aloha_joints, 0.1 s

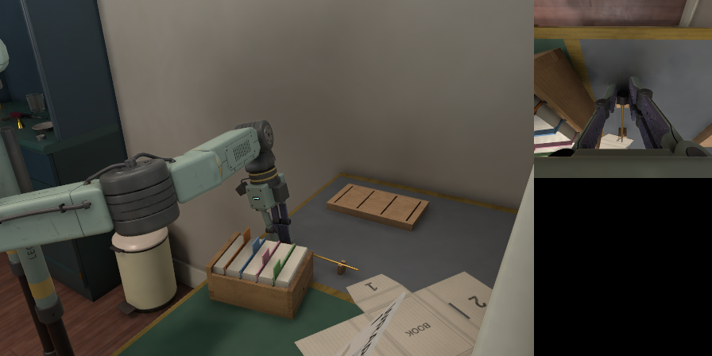R joints -40 101 -98 81 -90 88 -74, 379 597 33, 22 5 -97, -25 97 0, 19. Torso joints 619. Base. Camera 1014 49 568, -70 58 -41, 65 76 -5
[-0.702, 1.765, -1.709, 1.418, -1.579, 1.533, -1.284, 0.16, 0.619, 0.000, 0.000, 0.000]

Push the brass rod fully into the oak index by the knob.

[-0.699, 1.769, -1.705, 1.420, -1.575, 1.538, -1.282, 0.00, 0.619, 0.000, 0.000, 0.000]
